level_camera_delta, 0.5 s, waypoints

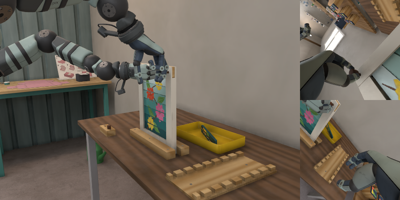R -3 89 677, 0 100 0, 87 0 49, 40, tips 13 13 104, 20 65 106, 5 66 105, -8 34 55. L 38 105 939, 90 0 44, -44 -1 90, 3, tips 14 -29 104, 13 -52 104, 5 -38 53, -8 -36 47. Base. Camera 422, -1 21 98, 100 3 0

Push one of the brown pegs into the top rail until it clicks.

R500500500500500500501t500499500i500501500m500500501r500500500 L505499504500500500497t504470485i506528485m500500499r500499499 B500500500
